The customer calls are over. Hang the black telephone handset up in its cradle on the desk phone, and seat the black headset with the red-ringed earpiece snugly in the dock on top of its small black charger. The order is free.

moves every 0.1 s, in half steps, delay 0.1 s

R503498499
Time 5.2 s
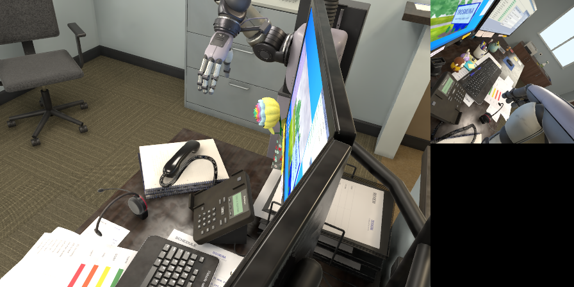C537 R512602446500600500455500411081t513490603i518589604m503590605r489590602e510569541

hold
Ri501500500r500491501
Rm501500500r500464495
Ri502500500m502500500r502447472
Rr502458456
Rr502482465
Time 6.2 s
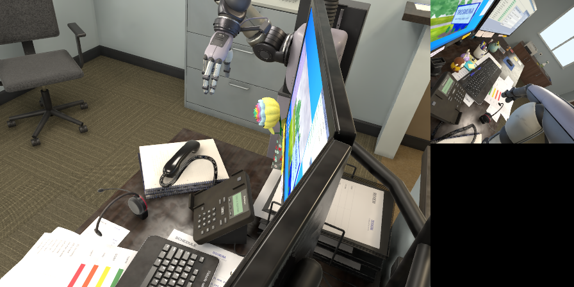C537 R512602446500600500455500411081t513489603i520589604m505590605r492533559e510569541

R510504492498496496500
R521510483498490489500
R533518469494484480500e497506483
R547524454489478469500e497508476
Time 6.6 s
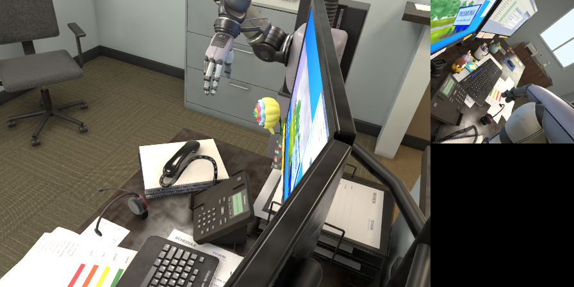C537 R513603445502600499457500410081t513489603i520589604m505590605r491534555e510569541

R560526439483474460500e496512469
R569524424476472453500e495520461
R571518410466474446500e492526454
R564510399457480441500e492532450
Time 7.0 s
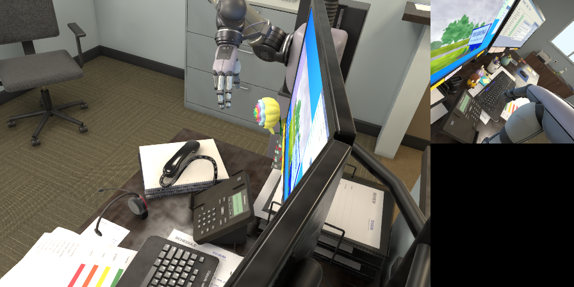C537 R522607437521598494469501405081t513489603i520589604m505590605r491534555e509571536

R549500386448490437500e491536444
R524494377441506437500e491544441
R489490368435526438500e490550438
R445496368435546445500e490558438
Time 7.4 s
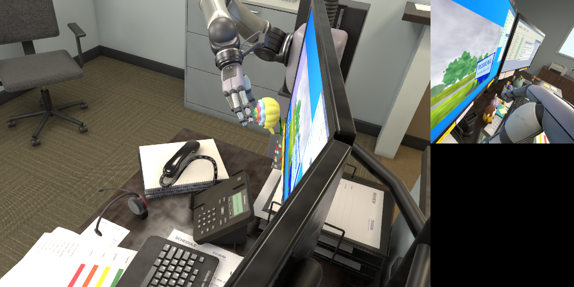C537 R532607420552582475475486404081t513489603i520589604m505590605r491534555e508576528

R401508375439568450500
R357528394450588460500e492566442
R323556419464602467500e495570446
R303588454483614475500e496570452
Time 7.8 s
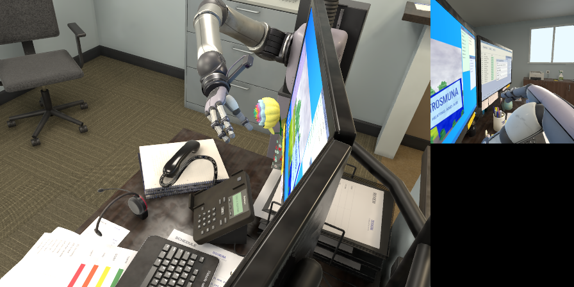C537 R520607398558551436444469424081t513489603i520589604m505590605r491534555e507585518

R297624491504618479500e497572457
R309654528525616480500e498572463
R332674562542610480500e499570468
R364684590555600479500e502564472
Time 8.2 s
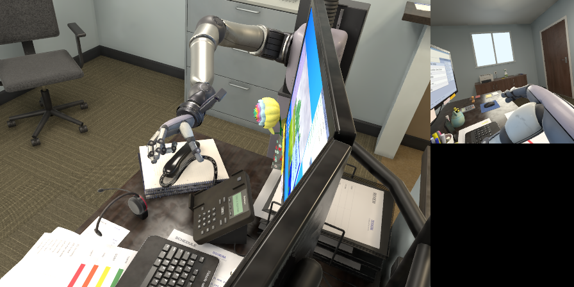C537 R488622392516542411407476471081t513489603i520589604m505590605r491534555e506596511

R401682607561588476500e501562477
R434672615564574475500
R462652612563560474500
R483626602557548475500
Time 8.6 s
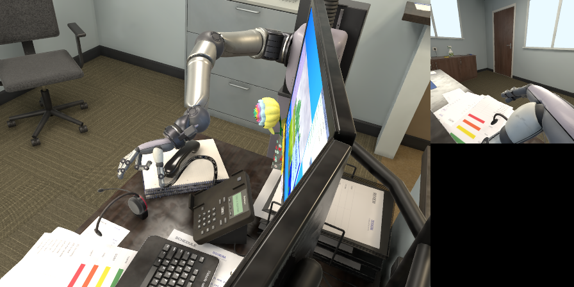C537 R468651407482567428402490515081t513489603i520589604m505590605r491534555e506606507

R496598586546536478500
R503568564535526483500
R505540539
R506518520
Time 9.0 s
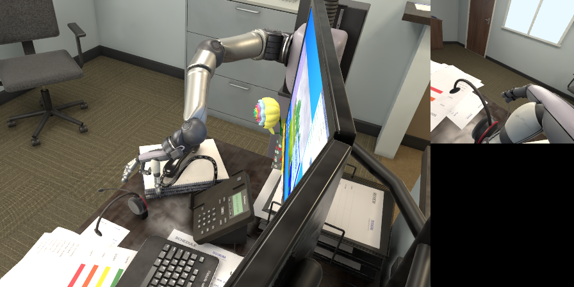C537 R465670422478586454406495535081t513489603i520589604m505590605r491534555e507611506

R504506508506502499500
hold
hold
hold
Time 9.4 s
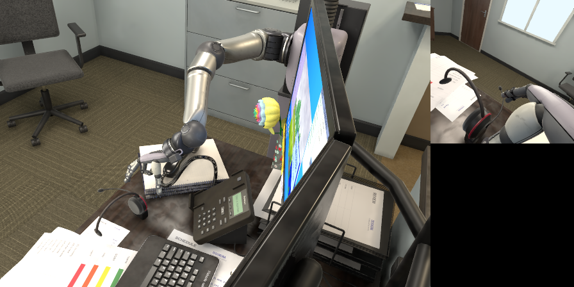C537 R465673425479589459407495537081t513489603i520589604m505590605r491534555e507611505

hold
hold
R502496501
R504494501
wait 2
R503496502
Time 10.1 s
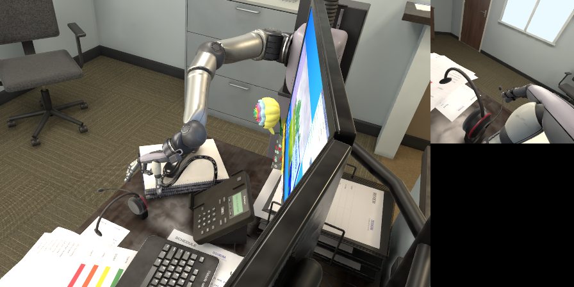C537 R465672425479589459407495537081t513489603i520589604m505590605r491534555e507611505

hold
hold
hold
R498516492t500505501i500492501m500495500
R492534483
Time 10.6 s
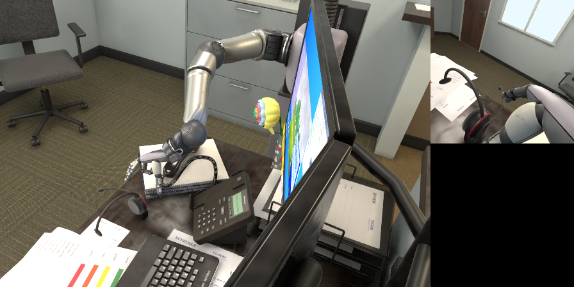C537 R465672425478589459407495537081t513489603i520589604m505590605r491534555e507611505

R488550475t500505501i500494500m500495500
R486554474t500506500i500495500m500495500
R487548477i500495500m500495500
R490540482t500505500i500494500m500495500
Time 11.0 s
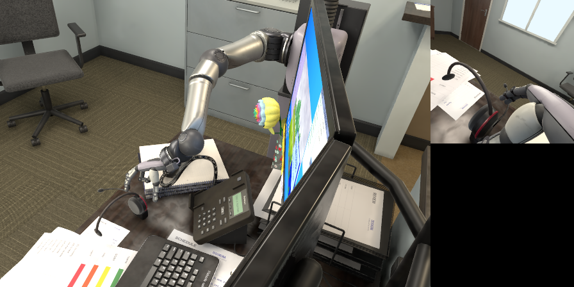C537 R464679422479589459407495537073t513496605i520580605m505583605r491534555e511617501

R496524488t500505500i500495500m500495500
Rt500506500i500495500m500495500
Rt500505500i500495500m500495500
Rt500505500i500495500m500495500
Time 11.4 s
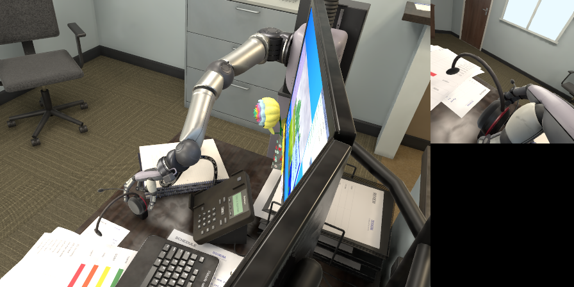C537 R462684419479589459407495537059t513503604i520573605m505577605r491534555e515623498

Rt500505500i500495500m500495500
R502498501500502500500t499500500i501500500m500495500
Ri500501500m500495500
Rm500495500
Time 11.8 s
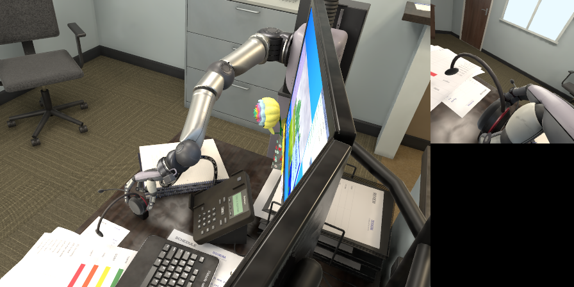C537 R462684419479589459407495538052t513506604i520570605m505571605r491534555e515623497

Rm500495500
Rt501507500i500497500m500498499
Rt502522498i499490499m500492498r500500498
Rt503534493i499484498m500486496
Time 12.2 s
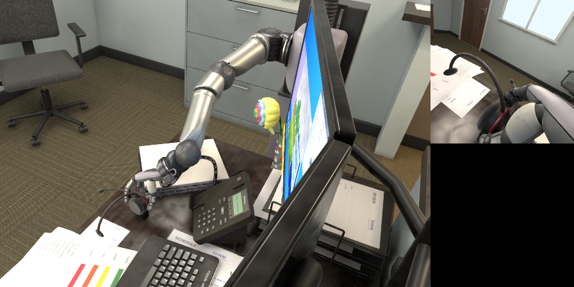C537 R462684419478589459408495538050t512506604i520570605m505567605r491534555e516624497

Rt503536491i498482497m500483495r500500497
Rt502536490i498480496m500481494
Ri498479496m499480494r500500498
Rr500500498
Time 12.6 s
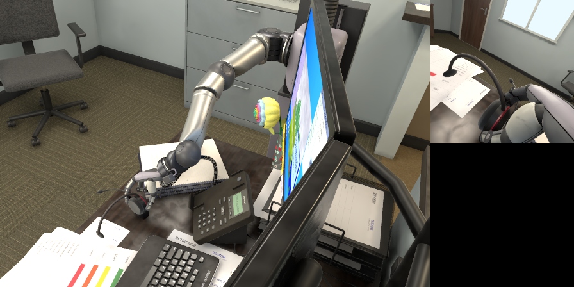C537 R462684419478589459408495538046t512509604i520569605m505567605r491534552e516624497

Rr500500498
hold
R502496501500498500500r500501498
R502484501503494499500
R502472504506490499500
R501466506511482495500r500501498
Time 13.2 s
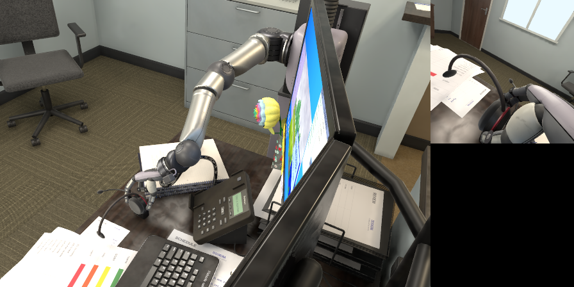C537 R462684419479589459407495537046t512509604i520568605m504567605r491534549e515623497

R501466506516474494500
R500474507520466492500
R500482507522462493500
R499494509523462491500
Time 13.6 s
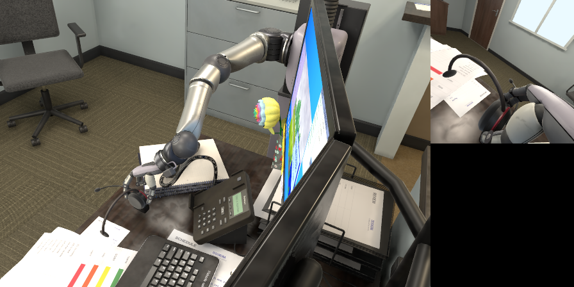C537 R462679420486592464403495526046t512509604i520568605m504567605r491535547e512619500

R500502507523462491500
R500510507520464492500
R500518507519466493500
R500522507516472494500
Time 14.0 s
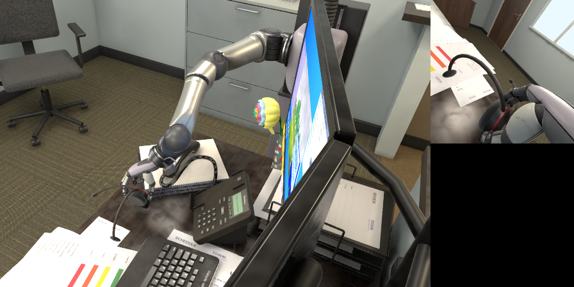C537 R462680422497596474400498505046t512509604i520568605m504567605r491535547e509618502

R501524506512478496500
R502518504
hold
hold
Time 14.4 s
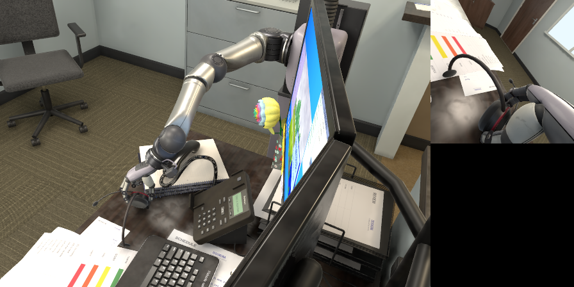C537 R462684423503598481400501492046t512509604i520568605m504567605r491535547e509620503

hold
hold
Rt501519497i499490499m501490498
Rt500499500i500499500m500499500
R502498501501500498500t500499500i500502500m500501500
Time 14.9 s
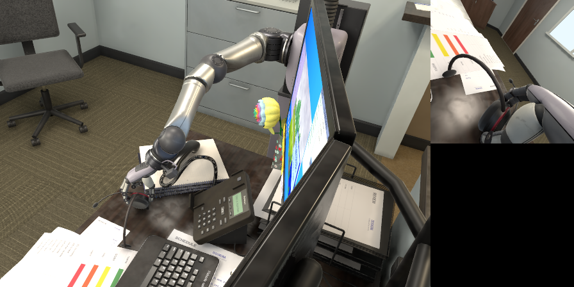C537 R462684423503598481400501491047t512508604i520569605m505567605r491535547e509620503

Rt500498500i500503500m499503500
Rt500498500i500504500m500504500
Rt501494500i500507500m500508500r500499502
Rt501488500i500515500m501515500r500499504
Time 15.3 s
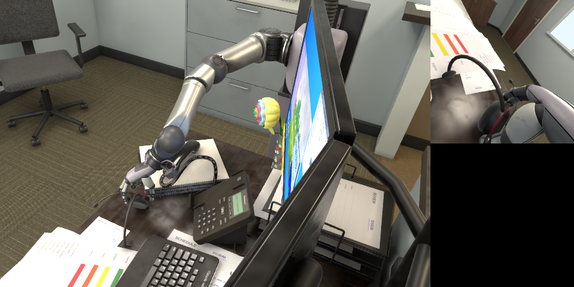C537 R462684423504598482400502491055t512504604i520572605m504570605r491535547e510621502

R504498501t501490500i500511500m501512500r500498505
Rt500495500r500499505
Rr500500504
Rt500501500
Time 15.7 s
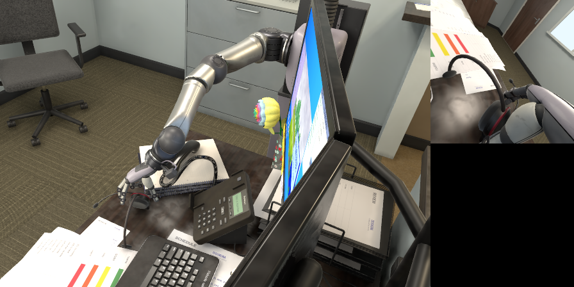C537 R462684423504598482400502491078t512493604i520585605m505584605r492533553e510621502

R502496501r500500502
Ri500499500
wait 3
R502494501496500502500
R503492502492498502500
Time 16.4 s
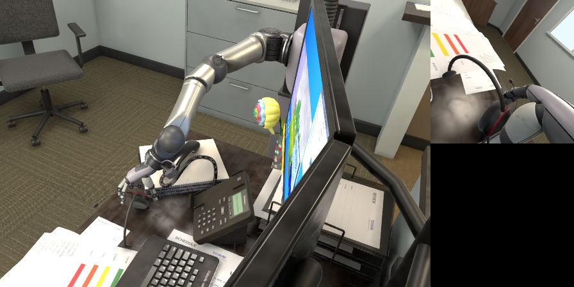C537 R462684423504598482400502491077t513494604i520584605m505584605r492534556e510621502

R503488502483496503500
R503486507476492503500
R504486508468490505500
R507490512462490504500e450486565
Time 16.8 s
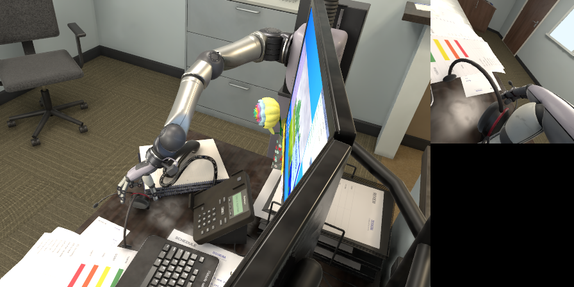C537 R462683423503597475401500489077t513494604i520584605m505584605r492534556e506618506

R507494514459490504500
R506496513457490503500
R503496514460490502500
R501500513466490501500
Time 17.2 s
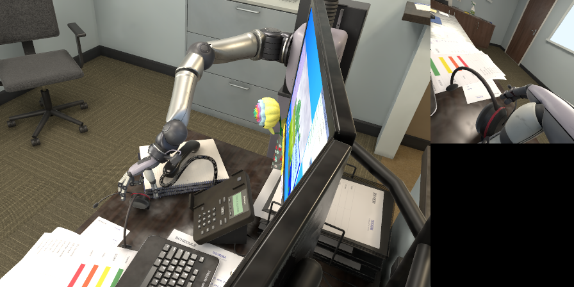C537 R462682424502590456401495484077t513494604i520584605m505584605r492534556e499616516

R501500513474492500500
hold
hold
hold
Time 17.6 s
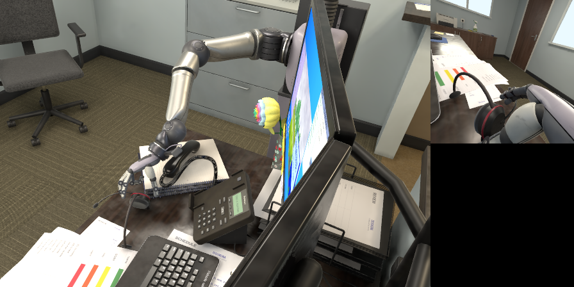C537 R462682425504582442402491481077t513494604i520584605m505584605r492534556e495618523

hold
hold
R502508494t500505500i500495500m500495500
R503518488502500501500
R503518488t500505500i500496500m500495500
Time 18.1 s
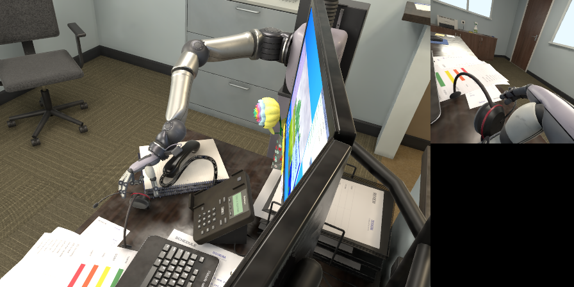C537 R462682425504581441402491481074t513496605i520582605m505583605r492534556e495618523

Rt500505500i500496500m500495500
Rt500505500i500495500m500495500
Rt500505500m500495500
Rt500505500i500496500m500495500
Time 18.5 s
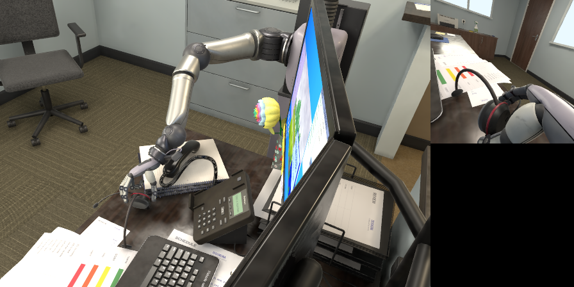C537 R462684424504581442402491481061t513503605i520576605m505576605r492534556e496619521

Rt500505500i500495500m500495500
Rt500504500m500495500
Rt500501500i499500500m500495500
Rm500499500
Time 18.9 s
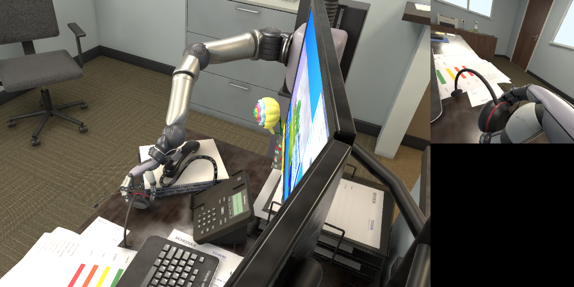C537 R462684424504581442402491481051t513507605i520571605m505570605r492534556e496620521

Rt501514499i499493500m500495499r500500499
Rt502528495i499486499m500488497r500500497
Rt503537490i499481497m500483495
Rt502535491r500500497
Rt503535490i499479496m500480494
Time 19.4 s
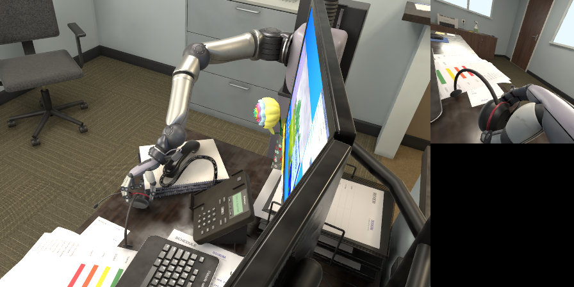C537 R462684424504581442402491481047t513510604i520570606m505569605r492534553e496620521

Rr500500498
Ri498480497m499481495r500500498
hold
Rt504536490r500501498
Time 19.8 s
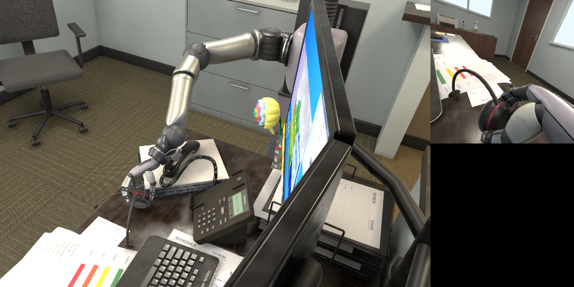C537 R462684424504581442402491481046t512510605i521569605m505568605r492534551e496620521

hold
hold
R503480495497500505500r500501498
R508464488493498510500
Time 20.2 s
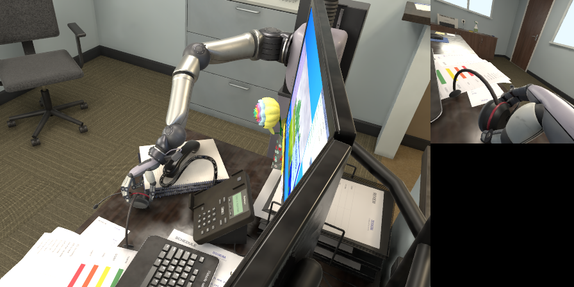C537 R462684424504581442402491481046t513510605i520570605m504568605r492535549e496620521

R524446478490488515500
R545440468490476515500
R564440458490466515500
R577446452492458512500
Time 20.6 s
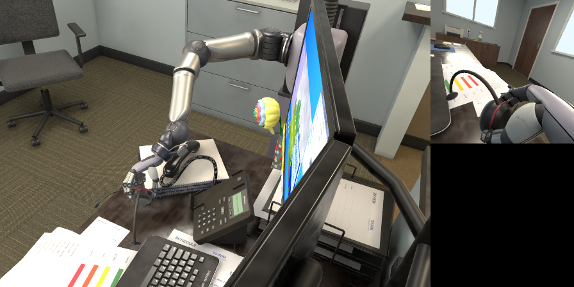C537 R466677420503579439405483474045t513510605i521569605m504567605r492535547e496618522

R580454452493456510500
R578458453495456508500e505486492
R576462457496458509500e506492487
R575464459496460509500e507494486
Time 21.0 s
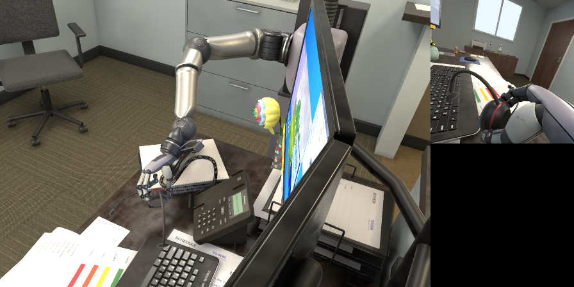C537 R478670412513577438414477454045t513510605i521569605m504567605r492535547e496614520

R578464458495460511500e510490481
R584466457493458510500
R587466455493456510500
R591464452493454510500
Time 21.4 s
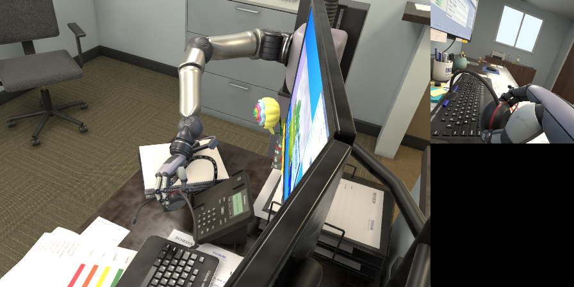C537 R490665406522577440428471437045t513510605i521569605m504567605r492535547e498613518

R592464451494454513500
R593466449496454514500
R589472448497456515500
R585476448497458515500
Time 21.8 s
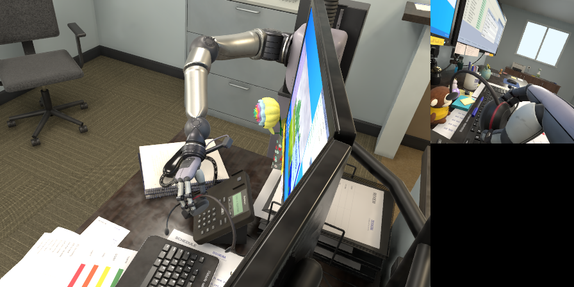C537 R505660398532577444448465422045t513510605i521569605m504567605r492535547e502610512

R583484447501462517500
R578490446502466518500
R571494454505470518500t502536489i497481496m502482495r500501500
R559496462506476516500
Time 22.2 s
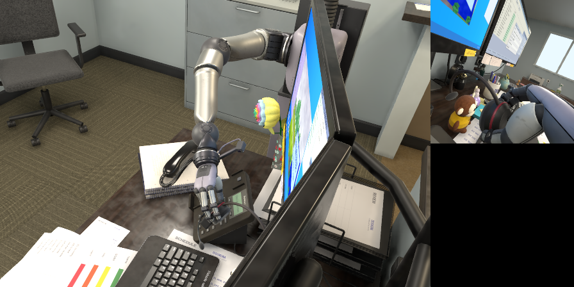C537 R517658390536580452468462413045t513510605i521569605m504567605r492535547e511607502

R540496476504484512500
hold
R508496496501496503500
hold
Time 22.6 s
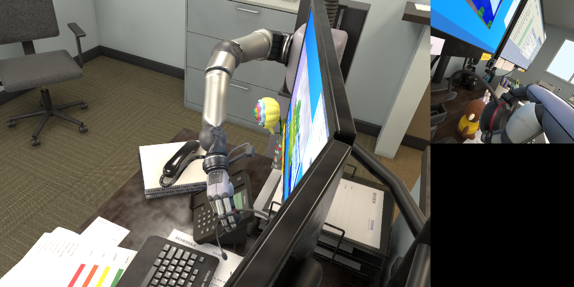C537 R523658386535583457478462410045t512510605i521568605m506567605r492536547e519606496

R502498501
hold
hold
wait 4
R518502490503494502500
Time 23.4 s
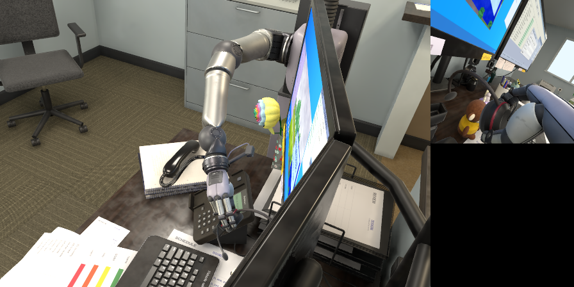C537 R523658386535583457479462410045t512510605i521568605m506567605r492536547e519606495

R536504481508486505500t504536489
R556506477514478507500
R570504481519472508500
R585504491522474500500
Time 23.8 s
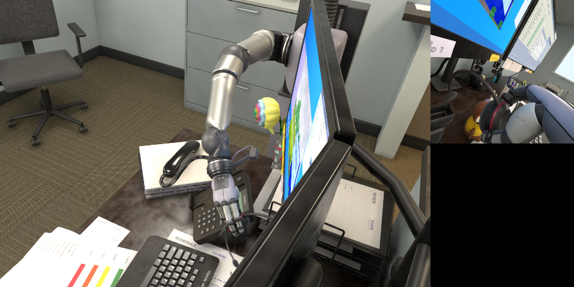C537 R528659383536586464486466407045t513510605i521568605m506567605r492536547e524608492

R595504501524478492500
R589502506522490481500
R574500508519498474500
R551496507514508471500
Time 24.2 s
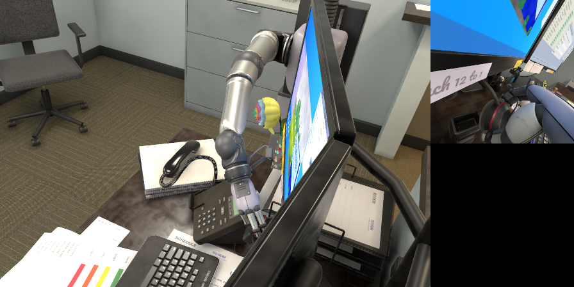C537 R542660383543588479495478402045t513510605i521569605m506567605r492536547e534610487

R533494505510512473500
R521492502507514476500
R514492500503514478500
R511496498499514480500
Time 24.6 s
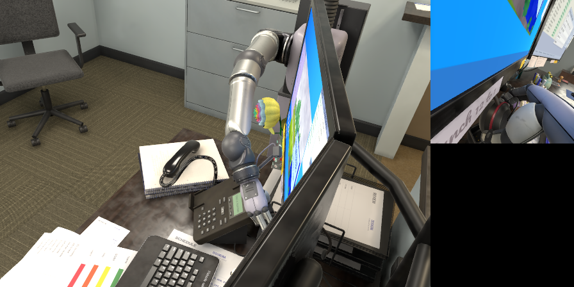C537 R548659384554582481487485402045t513510605i521569605m506567605r492536547e535609486

R509498497498514482500
R509498497498514482500
R509498497499512483500
R508498496498512482500
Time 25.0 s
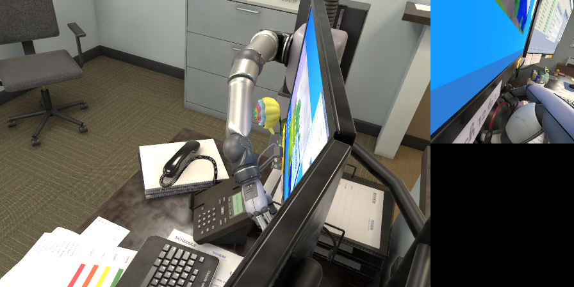C537 R549659383561576476478487403045t513510605i521569605m506567605r492536547e534608487

R508500496497512483500t505536489i496481496
R507502497497512483500
R507500497495512485500
R507500497497512486500
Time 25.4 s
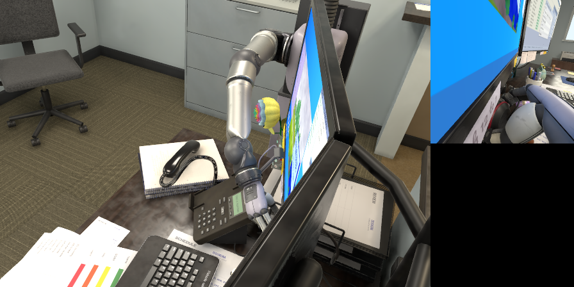C537 R550659382566569471471488405045t515510605i519569605m506567605r492536547e532609487

R508500496497512486500
R505500496497510486500t501536489m500483495
R507500497496508488500
R504500498498506492500
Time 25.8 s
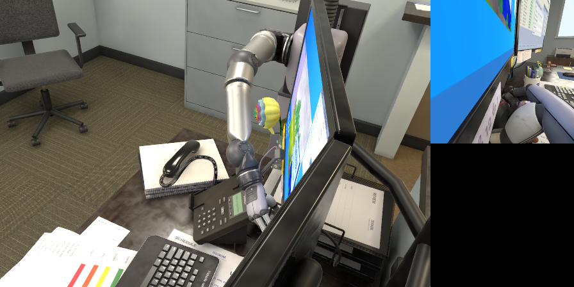C537 R551659381569564466464489407045t515510605i519569605m505567605r492536547e531610488

hold
hold
hold
Rt501536489i498481497
R502500501497500498500
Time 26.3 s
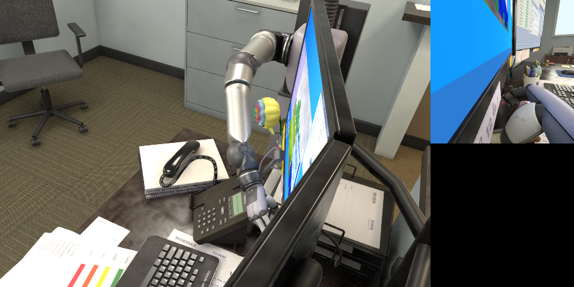C537 R552659381570561464462489408045t514510605i519569605m505567605r492536547e530611488

R502504501495500497500
R503504499
R501504498497500498500
R503500495
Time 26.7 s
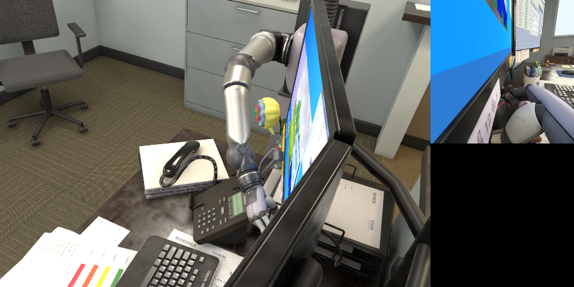C537 R552660381571560463462488408045t513510605i519569605m505567605r492536547e529613489

R503502495498500499500
R502502497498500499500
R501504498496500499500
R501506503494500498500
